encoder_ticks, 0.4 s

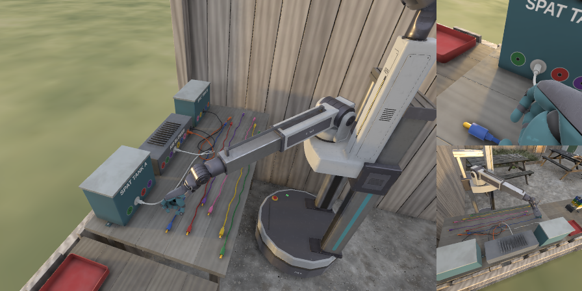R joints -39 81 255 -11 -42 56, 721 546 44, -3 41 -91, 100 -6 -6, 10, tips 18 27 104, 18 69 105, 6 36 87, -8 31 78, -18 32 70. Torso joints 662. Base. Camera 417 1093 902, 15 -77 -62, -98 -21 2
1607,2970,255,1924,1569,2691,10,18,27,104,18,69,105,6,36,87,-8,31,78,-18,32,70,662,0,0,2048

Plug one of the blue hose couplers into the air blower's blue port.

1588,2950,283,1909,1587,2712,10,17,27,104,18,69,104,6,37,86,-9,31,77,-18,32,71,662,0,0,2048
